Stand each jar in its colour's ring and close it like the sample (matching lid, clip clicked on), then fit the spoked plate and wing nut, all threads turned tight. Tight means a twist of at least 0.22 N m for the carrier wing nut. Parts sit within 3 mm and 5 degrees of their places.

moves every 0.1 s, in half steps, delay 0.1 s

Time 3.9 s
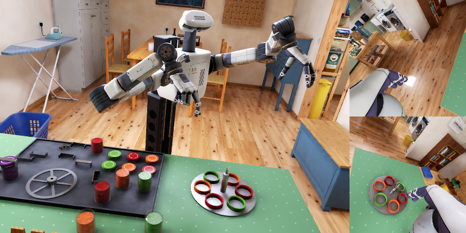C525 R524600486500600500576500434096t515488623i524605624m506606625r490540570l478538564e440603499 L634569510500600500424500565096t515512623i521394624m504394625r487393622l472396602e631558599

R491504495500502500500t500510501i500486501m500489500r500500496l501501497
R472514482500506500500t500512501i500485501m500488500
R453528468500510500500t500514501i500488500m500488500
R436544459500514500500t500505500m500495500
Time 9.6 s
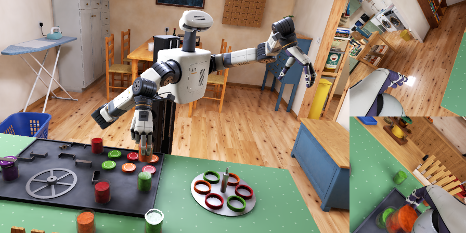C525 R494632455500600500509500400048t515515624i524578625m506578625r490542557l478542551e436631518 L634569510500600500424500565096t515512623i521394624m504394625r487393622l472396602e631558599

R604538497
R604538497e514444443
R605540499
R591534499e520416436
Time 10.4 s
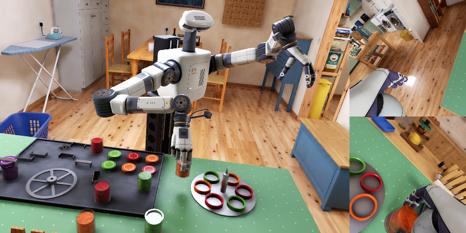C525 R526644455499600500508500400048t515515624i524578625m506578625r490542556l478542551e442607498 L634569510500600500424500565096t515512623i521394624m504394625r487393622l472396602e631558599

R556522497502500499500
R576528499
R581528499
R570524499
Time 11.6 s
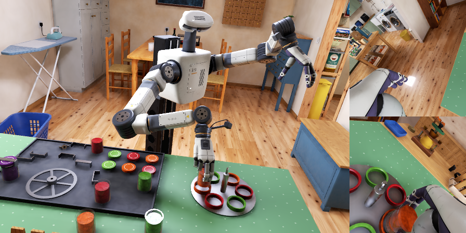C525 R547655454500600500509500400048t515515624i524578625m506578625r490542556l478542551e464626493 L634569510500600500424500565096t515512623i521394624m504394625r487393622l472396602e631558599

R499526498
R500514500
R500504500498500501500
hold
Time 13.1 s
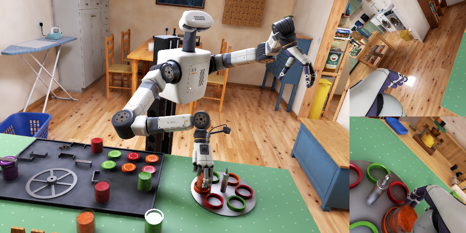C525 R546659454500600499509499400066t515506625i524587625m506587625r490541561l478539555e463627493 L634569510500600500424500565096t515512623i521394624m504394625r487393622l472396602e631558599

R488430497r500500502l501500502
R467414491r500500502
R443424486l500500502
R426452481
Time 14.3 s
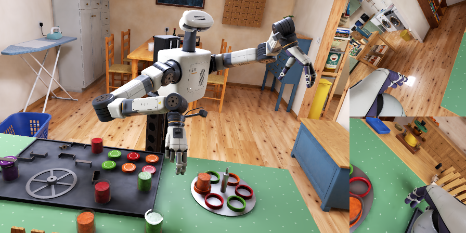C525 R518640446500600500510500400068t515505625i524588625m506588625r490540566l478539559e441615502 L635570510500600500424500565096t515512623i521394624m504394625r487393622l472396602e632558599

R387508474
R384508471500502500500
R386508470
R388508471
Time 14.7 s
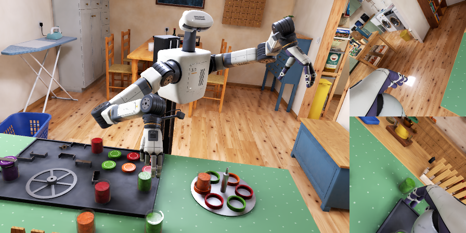C525 R493641440501600500509500400068t515505625i524588625m506588625r490540566l478539559e436631517 L634569510500600500424500565096t515512623i521394624m504394625r487393622l472396602e632558599

R387508474
R389508473
R391508472
R401506474
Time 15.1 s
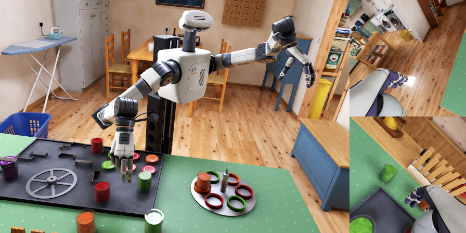C525 R473643434501600500509500400068t515505625i524588625m506588625r490540566l478539559e435634522 L634569510500600500424500565096t515512623i521394624m504394625r487393622l472396602e632558599

R419506479501500502500
R441504485
R470502492
hold
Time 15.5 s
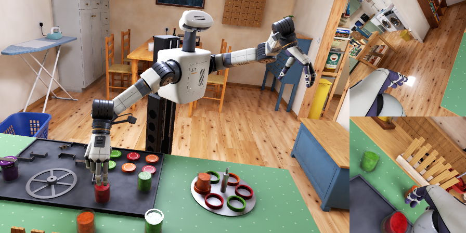C525 R455644430501600501509501400068t515505625i524588625m506588625r490540566l478539559e434634524 L634569510500600500424500565096t515512623i521394624m504394625r487393622l472396602e632558599

hold
hold
R504516500
R506536499498500501500
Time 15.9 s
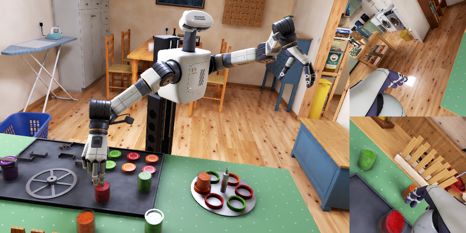C525 R454644429500600500509500400068t515505625i524588625m506588625r490540566l478539559e433634524 L634569510500600500424500565096t515512623i521394624m504394625r487393622l472396602e632558599

R504550498
R502552499t500505500i500494500m500494500
R500546500t500511500i500488500m500488500
R500536500t499511500i500488500m500488500
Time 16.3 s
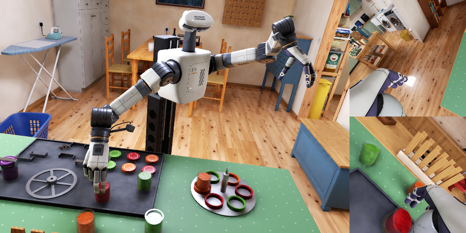C525 R455654429500600500509500400061t516508625i524584625m506585626r490540566l478539559e435638527 L634569510500600500424500565096t515512623i521394624m504394625r487393622l472396602e631558599

R500520500t499510500i500495500m500495500
R500508500t500502500
Rt501511498i499496499m500495498r500501498l501501498
Rt502519497i499491499m500491498r500500497
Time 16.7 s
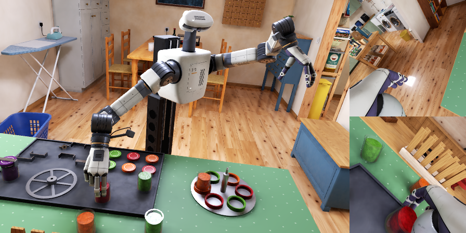C525 R455657429500600499509499400050t514513625i524578626m506579626r490540566l478539559e435639528 L634569510500600500424500565096t515512623i521394624m504394625r487393622l472396602e631558599

R500504500t502521496m500490497r500500497l501500497
Rt502523496i499489498m500488497r500500497l500500498
Rr500500497l500500498
R500488500i499489498r500500497l500501498
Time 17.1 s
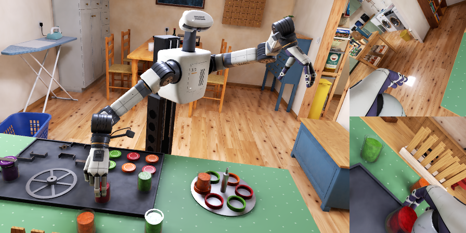C525 R455658429500600499509499400048t515515624i524577625m506578625r490540563l479539556e435639528 L634569510500600500424500565096t515512623i521394624m504394625r487393622l472396602e631558599

R500460500r500500497l501501498
R504424500
R513394501500502500500r500501497l500501498
R537398503500504500500e493456459
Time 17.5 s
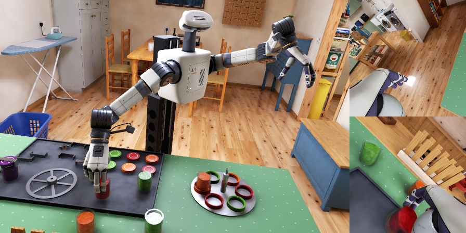C525 R455650429500600500509500400048t515514624i524576625m506578625r490540559l479540554e434637526 L634570510500600500424500565096t515512623i521394624m504394625r487393622l472396602e631558599

R570420504500508500500e499458459
R596458505500510500500t503523496r500501498l500501498e505466463
R609486504500510500500
R614508506500510500500
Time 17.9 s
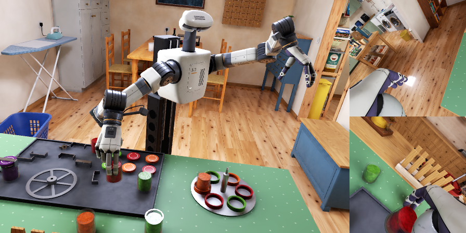C525 R471634430500600499503499400048t516514624i524577625m506578625r490542556l478542551e435627516 L634569510500600500424500565096t515512623i521394624m504394625r487393622l472396602e632558599

R618516504500512500500r499502500
R618518504500512500500
R616518505502512499500
R604516506501510497500e518430446
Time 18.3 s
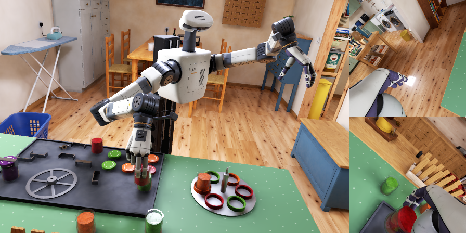C525 R492637431499600499496499400048t516514624i524577625m506578625r490543556l478542551e438622509 L634569510500600500424500565096t515512623i521394624m504394625r487393622l472396602e632558599

R579510504499508498500
R561508504499506498500
R554504502499504498500e514392463
R549506502500504500500e520336462
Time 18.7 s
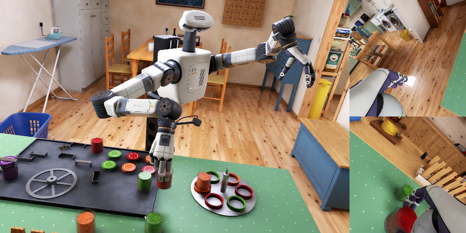C525 R509640432499600499490499401048t516514624i524577625m506578625r489543556l478542551e441607499 L634569510500600500424500565096t515512623i521394624m504394625r487393622l472396602e631558599

R549506502500506500500e544304467
R554506504501506497500e570336471
R559506504501506497500t500523496m500489498e580390473
R563508503500506500500e583426474
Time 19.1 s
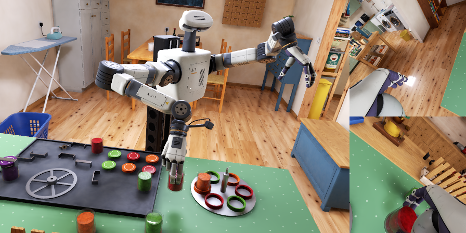C525 R520642433499600499486499401048t516514624i524577625m506578625r489543556l478542551e450573492 L634569510500600500424500565096t515512623i521394624m504394625r487393622l472396602e631558599

R578512503500508500500e601442470
R600514503500510500500
R614518506500510500500
R613522507500510500500
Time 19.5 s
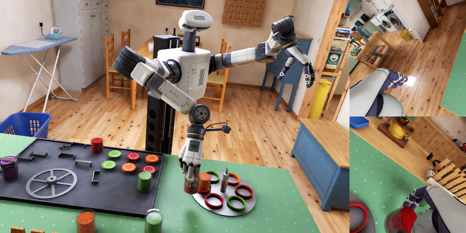C525 R535645434499600500480500402048t515515624i524576625m506578625r489543556l478542551e471559486 L634569510500600500424500565096t515512623i521394624m504394625r487393622l472396602e632558599

R590528506499508498500
R561530504499506498500
R529520502
R509506500
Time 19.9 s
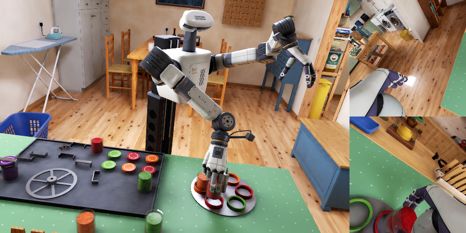C525 R555651435499600500474499403048t515515624i524577625m506578626r489543556l478542551e494559483 L635570510500600500424500565096t515512623i521394624m504394625r487393622l472396602e632558599

hold
hold
R500498500
R499506498
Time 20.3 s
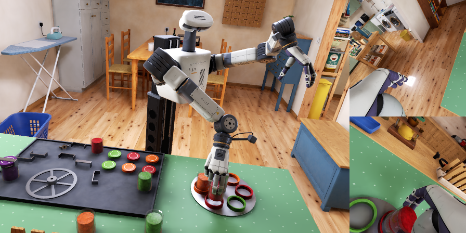C525 R556652435500600499474499403048t515515624i524576625m506578626r489543556l478542551e496559483 L634569510500600500424500565096t515512623i521394624m504394625r487393622l472396602e632558599

R497520497502500499500t503523496i498489498m500488497
R497528497
R497530499
R500522500
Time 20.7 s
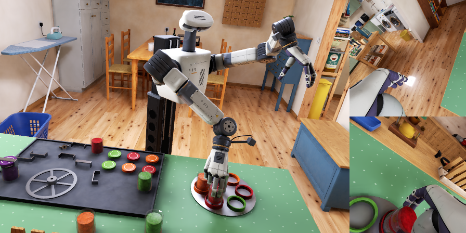C525 R556655435500600500474500403048t516514624i524576625m506577625r489543556l478542551e496561482 L634569510500600500424500565096t515512623i521394624m504394625r487393622l472396602e632558599

hold
hold
Rt501523496
hold
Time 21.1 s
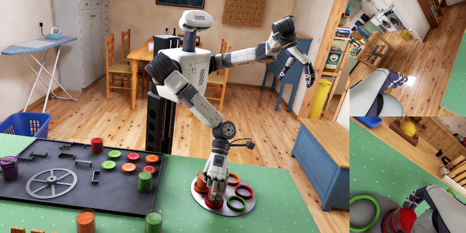C525 R556658435500600500474500403048t516514624i524576625m506577625r489543556l478542551e497562482 L634569510500600500424500565096t515512623i521394624m504394625r487393622l472396602e632558599

R500504500t500518497i499491499m500492498
R500502500t500507500i500497500m500497500
Rt500499500i500501500m500501500
Rt500497500i500503500m500503500
Rt500496500i500505500m500505500
R500500500t499493500i500509500m500509500r500500503l500499501
Rt499495500m500507500r500498506l501498505
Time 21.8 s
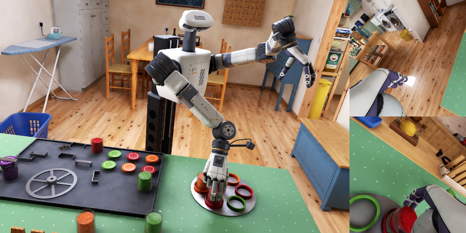C525 R556658435500600500474500403057t516510625i524581625m506582625r489543556l478542551e498562482 L634569510500600500424500565096t515512623i521394624m504394625r487393622l472396602e632558599

Rt499498500r500499503l500498504
Rr500498505l501498505
R500498500t500499500i500502500m500501500l501499504
R500476500t500499500r501498503l501500504
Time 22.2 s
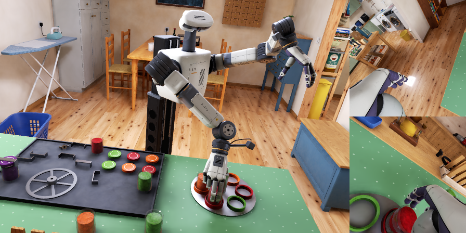C525 R556658435500600500474500403066t515506625i524587625m506587625r490541563l478539556e497562482 L634569510500600500424500565096t515512623i521394624m504394625r487393622l472396602e632558599

R500448500r500500502l500500502
R497420497500498500500r500500502
R489406494500494500500l500500501
R467414480500484500500
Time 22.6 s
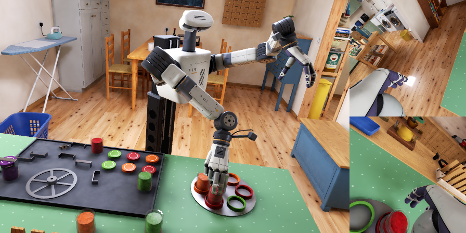C525 R555646434500600500475500403068t515505625i524588625m506588625r490540566l478539559e494558483 L634569510500600500424500565096t515512623i521394624m504394625r487393622l472396602e632558599

R445434465500474500500
R426468452500468500500
R420496448500464500500
R419516446500462500500
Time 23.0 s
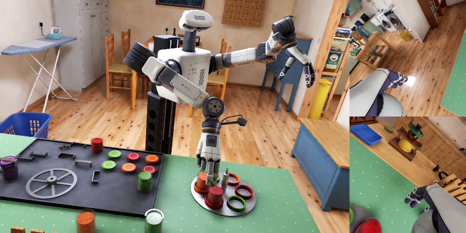C525 R541635425500600500497500400068t515505625i524588625m506588625r490540566l478539560e472558486 L634569510500600500424500565096t515512623i521394624m504394625r487393622l472396602e632558599

R419520446498462501500
R420522448498462501500
R417522447500462500500
R419522446500462500500
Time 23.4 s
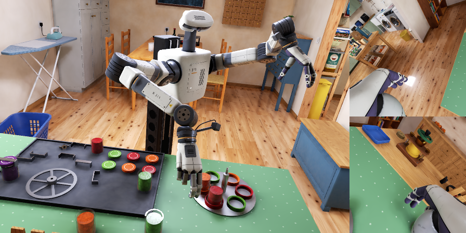C525 R527639416500600500520500402068t515505625i524589625m506588625r490540566l478539560e460567488 L634569510500600500424500565096t515512623i521394624m504394625r487393622l472396602e632558599

R419524446498462501500
R422522447498464501500
R424522453498464501500
R436518459498470501500
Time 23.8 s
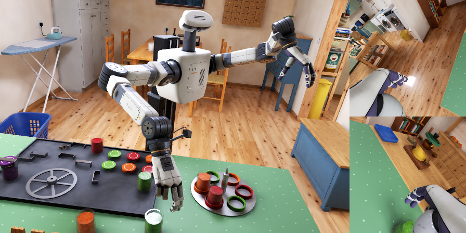C525 R511643405500600500545500411068t515505625i524589625m506588625r490540566l478539560e451577490 L634569510500600500424500565096t515512623i521394624m504394625r487393622l472396602e632558599

R450514467498476501500
R474506481498486501500
R490502493
R500498500500498500500
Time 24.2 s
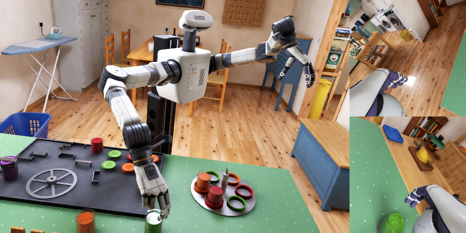C525 R502646399500600500557500418068t515505625i524589625m506588625r490540566l478539560e452580490 L634569510500600500424500565096t515512623i521394624m504394625r487393622l472396602e632558599

hold
hold
hold
R500518500
R499538503
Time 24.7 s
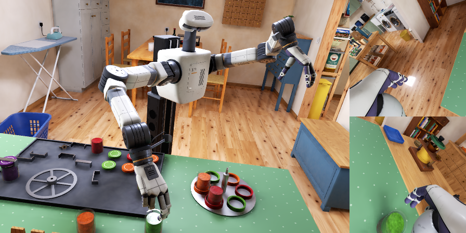C525 R502646399500600500558500418068t515505625i524589625m506588625r490540566l478539560e452580490 L634569510500600500424500565096t515512623i521394624m504394625r487393622l472396602e632558599

R496554502501500502500
R498556501t500505500i500494500m500494500
R500548500t500511500i500488500m500488500
R500536500i500488500m500488500
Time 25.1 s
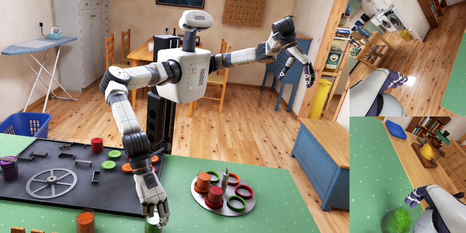C525 R502655399500600500558500418065t515506625i524587625m506587625r490540566l478539560e454581488 L634569510500600500424500565096t515512623i521394624m504394625r487393622l472396602e632558599

R500520500t500510500i500495500m500495500
Rt500502500i499499500
Rt500511499i499496500m500495499r500500498l501500498
Rt501519497i499492499m500491498r500500497l501500497
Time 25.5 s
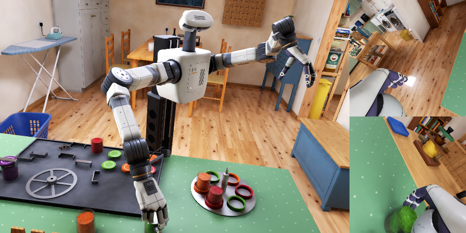C525 R502660399500600500558500418050t515513625i524578625m506579626r490540566l478539560e456582487 L634569510500600500424500565096t515512623i521394624m504394625r487393622l472396602e632558599

Rt501521496i499491498m500490497r500500497
Rt501523496i499488498m500487497r500500497l501500497
Rr500500497
R502490504r500500497l500500498
R508466512500502500500r500500497l500500498
